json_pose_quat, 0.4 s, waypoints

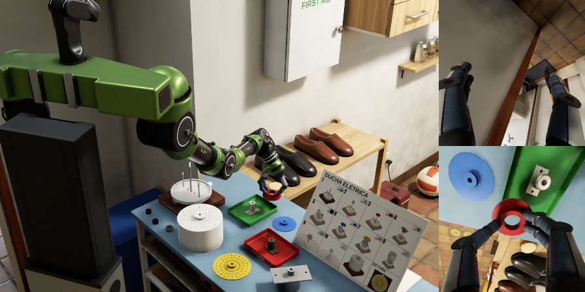R 685 -371 951, 2 2 -100, 12 99 3, 35, tips 0 -26 145, 12 26 147, -12 26 146. L 532 686 1112, 33 34 -88, -94 6 -33, 126, tips 0 75 145, 12 -74 147, -12 -74 147. Base. Camera -994 -765 2129, 82 30 -49, 34 -94 -2
{"right": {"position": [0.685, -0.371, 0.951], "rotation": [0.011, 0.058, 0.998, 0.012], "gripper": 0.035, "thumb": [0.000, -0.026, 0.145], "index": [0.012, 0.026, 0.147], "middle": [-0.012, 0.026, 0.146]}, "left": {"position": [0.532, 0.686, 1.112], "rotation": [0.247, -0.685, 0.686, 0.004], "gripper": 0.126, "thumb": [0.000, 0.075, 0.145], "index": [0.012, -0.074, 0.147], "middle": [-0.012, -0.074, 0.147]}, "base": [0.000, 0.000, 0.000]}

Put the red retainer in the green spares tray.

{"right": {"position": [0.641, -0.310, 0.947], "rotation": [0.007, 0.058, 0.998, 0.012], "gripper": 0.021, "thumb": [0.000, -0.014, 0.142], "index": [0.012, 0.016, 0.144], "middle": [-0.012, 0.016, 0.144]}}
